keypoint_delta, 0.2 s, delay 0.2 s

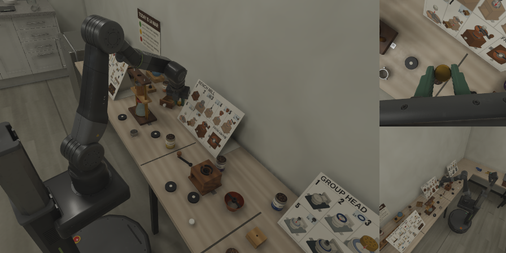R -6 699 1033, 10 94 33, 96 -1 -27, 27. Base. Camera 982, 4 64 77, 100 -7 0

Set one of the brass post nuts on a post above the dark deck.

R416468539524499494473500509
